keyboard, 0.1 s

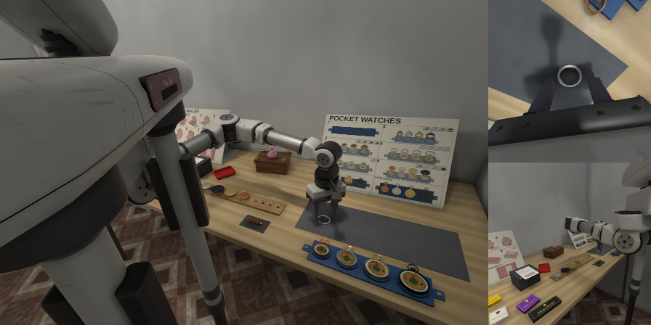R 210 520 587, 0 100 0, -97 0 -23, 53. Base. Camera 548, -5 45 89, 99 11 0

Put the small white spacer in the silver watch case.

> f3
